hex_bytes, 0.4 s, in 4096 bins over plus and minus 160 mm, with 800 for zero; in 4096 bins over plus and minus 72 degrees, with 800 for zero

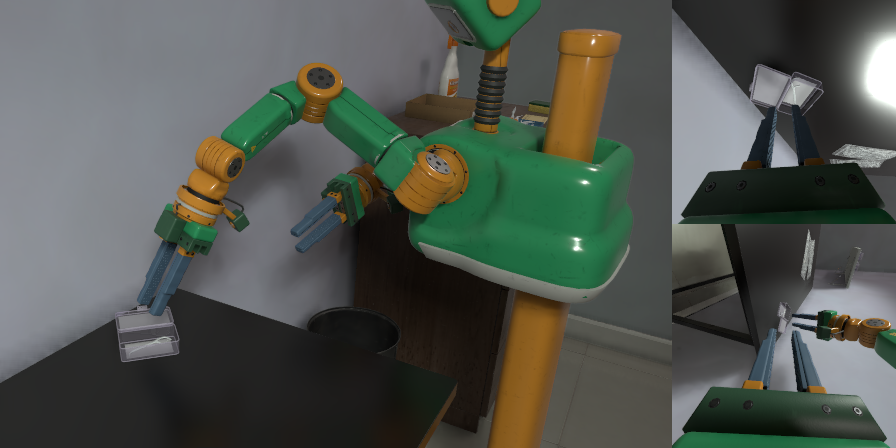R -32 408 985, -61 36 -70, -25 -93 -26, 22. L -237 456 830, -40 89 -22, 71 15 -68, 22. Camera 519, 2 36 93, 100 -6 0

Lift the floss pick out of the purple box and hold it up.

800800800800800800B838098AA85A6F67977CDBA7
